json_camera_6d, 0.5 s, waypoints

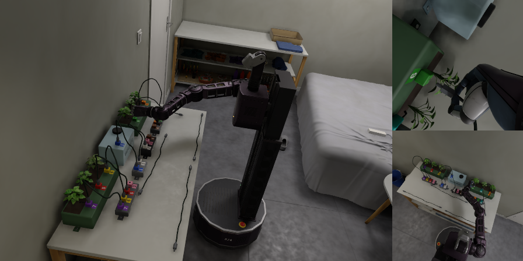R -364 -123 1732, -55 -35 76, -83 23 -50, 0, tips 15 28 91, 16 42 92, 6 38 52, -8 36 47, -19 35 43. Base. Camera 1075, 12 -82 -57
{"arm": {"position": [-0.364, -0.123, 1.732], "rotation": [0.000, 0.907, 0.421, -0.833, 0.233, -0.502], "gripper": 0.000, "thumb": [0.015, 0.028, 0.091], "index": [0.016, 0.042, 0.092], "middle": [0.006, 0.038, 0.052], "ring": [-0.008, 0.036, 0.047], "little": [-0.019, 0.035, 0.043]}, "base": [0.000, 0.000, 0.000]}

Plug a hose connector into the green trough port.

{"arm": {"position": [-0.372, -0.119, 1.740], "rotation": [-0.037, 0.907, 0.418, -0.824, 0.209, -0.526], "gripper": 0.000, "thumb": [0.016, 0.037, 0.087], "index": [0.018, 0.033, 0.086], "middle": [0.005, 0.038, 0.052], "ring": [-0.008, 0.036, 0.047], "little": [-0.018, 0.035, 0.043]}, "base": [0.000, 0.000, 0.000]}
